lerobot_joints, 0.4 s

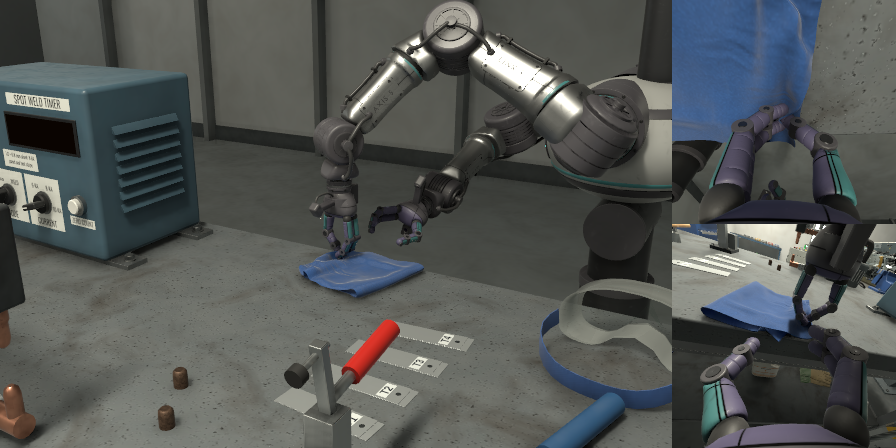R joints 74 1 72 79 62 -13 -96, 312 206 888, 7 99 -14, 94 -2 33, 40, tips 0 -26 96, 8 25 97, -8 26 97. L joints 124 -10 -35 96 49 -47 122, 352 283 877, 0 0 -100, 99 -11 0, 0, tips 0 2 96, 8 -2 96, -8 -2 96. Torso joints 289. Camera -191 1132 1272, 51 -79 -33, -84 -54 -2
{"right_j1.pos": 74.2, "right_j2.pos": 0.8, "right_j3.pos": 71.7, "right_j4.pos": 78.6, "right_j5.pos": 62.2, "right_j6.pos": -12.8, "right_j7.pos": -95.5, "right_grip.pos": 48, "right_thumb_x.pos": 0.0, "right_thumb_y.pos": -26.2, "right_thumb_z.pos": 95.7, "right_index_x.pos": 7.6, "right_index_y.pos": 25.2, "right_index_z.pos": 96.7, "right_middle_x.pos": -7.6, "right_middle_y.pos": 25.6, "right_middle_z.pos": 97.0, "left_j1.pos": 124.1, "left_j2.pos": -9.6, "left_j3.pos": -34.8, "left_j4.pos": 96.1, "left_j5.pos": 48.6, "left_j6.pos": -47.2, "left_j7.pos": 121.8, "left_grip.pos": 0, "left_thumb_x.pos": 0.0, "left_thumb_y.pos": 2.4, "left_thumb_z.pos": 95.7, "left_index_x.pos": 7.6, "left_index_y.pos": -2.0, "left_index_z.pos": 96.1, "left_middle_x.pos": -7.6, "left_middle_y.pos": -2.4, "left_middle_z.pos": 96.1, "t1.pos": 288.7}

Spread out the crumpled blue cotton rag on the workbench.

{"right_j1.pos": 74.2, "right_j2.pos": 0.8, "right_j3.pos": 71.6, "right_j4.pos": 78.6, "right_j5.pos": 62.2, "right_j6.pos": -12.9, "right_j7.pos": -95.5, "right_grip.pos": 49, "right_thumb_x.pos": 0.0, "right_thumb_y.pos": -25.6, "right_thumb_z.pos": 95.7, "right_index_x.pos": 7.6, "right_index_y.pos": 25.2, "right_index_z.pos": 96.7, "right_middle_x.pos": -7.6, "right_middle_y.pos": 26.0, "right_middle_z.pos": 97.0, "left_j1.pos": 124.2, "left_j2.pos": -9.6, "left_j3.pos": -34.7, "left_j4.pos": 96.2, "left_j5.pos": 48.6, "left_j6.pos": -47.1, "left_j7.pos": 121.7, "left_grip.pos": 20, "left_thumb_x.pos": 0.0, "left_thumb_y.pos": 15.7, "left_thumb_z.pos": 96.5, "left_index_x.pos": 7.6, "left_index_y.pos": -15.1, "left_index_z.pos": 97.0, "left_middle_x.pos": -7.6, "left_middle_y.pos": -15.7, "left_middle_z.pos": 96.9, "t1.pos": 288.7}
